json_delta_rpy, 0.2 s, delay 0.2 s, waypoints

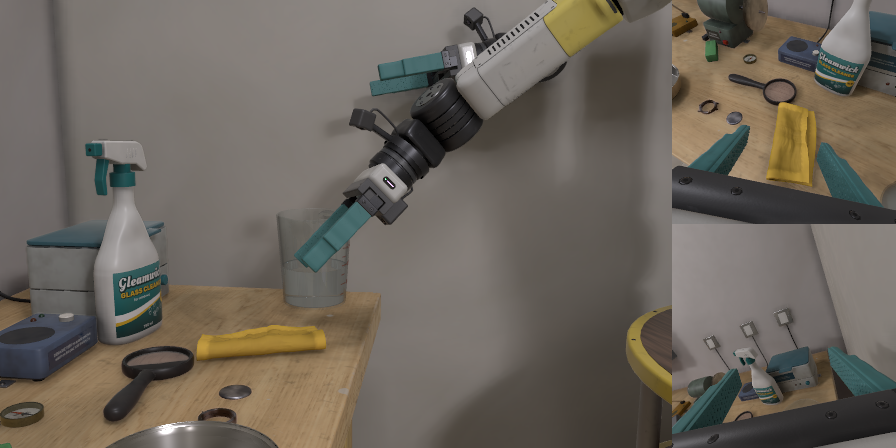R 502 -465 1235, 98 -8 -17, -11 -98 -17, 110. L 651 -233 1001, 72 11 -68, -1 -99 -17, 86. Camera 755 584 1184, -16 -97 -17, -99 17 0

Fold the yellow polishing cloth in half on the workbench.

{"right": {"position": {"x": 0.2, "y": -0.3, "z": 0.1}, "rotation": {"roll": -0.1, "pitch": -0.1, "yaw": 0.0}}, "left": {"position": {"x": -8.9, "y": 2.2, "z": 6.0}, "rotation": {"roll": 0.2, "pitch": 0.0, "yaw": 0.0}, "grip": 0.84}}
